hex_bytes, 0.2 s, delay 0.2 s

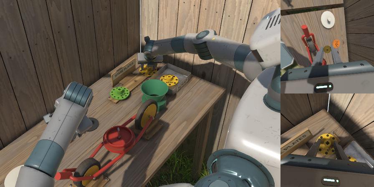R 40 1050 1456, -5 83 56, 100 0 8, 57. L -251 814 743, -29 91 30, -66 -42 63, 31. Base. Camera 1087, 0 65 76, 100 0 0

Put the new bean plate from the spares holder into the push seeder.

7FE8017FC800800800FFF800800800800800800FFF800800800
